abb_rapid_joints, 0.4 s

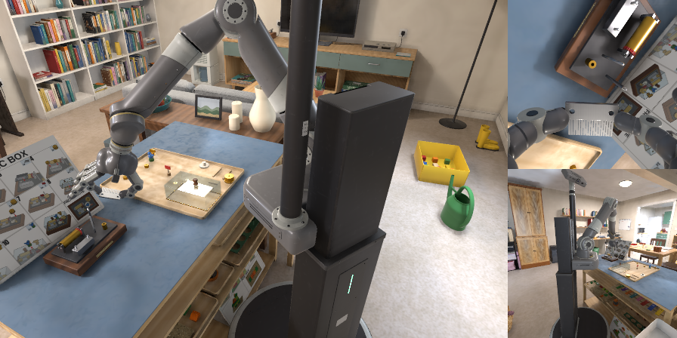R joints -24 32 39 111 -54 31 16, 403 504 947, 22 32 -92, 30 88 38, 50, tips 0 -38 162, 30 100 174, 0 35 164, -30 100 174. Torso joints 746. Base. Camera -539 561 1566, 72 -45 -54, -53 -85 0
MoveAbsJ [-23.5,31.7,39.4,111.2,-54.3,30.7,15.9], vmax, fine, tool0;
g_MoveTo 49.5;
Set_thumb [0.0,-38.1,161.6];
Set_index [30.3,100.5,173.7];
Set_middle [0.0,34.7,163.6];
Set_ring [-30.3,100.2,173.7];
Set_torso [746.2];
Set_base [0.0,0.0,0.0];

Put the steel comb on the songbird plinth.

MoveAbsJ [-28.3,44.2,48.5,94.1,-59.5,55.8,-22.5], vmax, fine, tool0;
g_MoveTo 34.4;
Set_thumb [0.0,-35.4,161.0];
Set_index [30.3,100.2,173.8];
Set_middle [0.0,30.5,162.1];
Set_ring [-30.3,99.8,173.8];
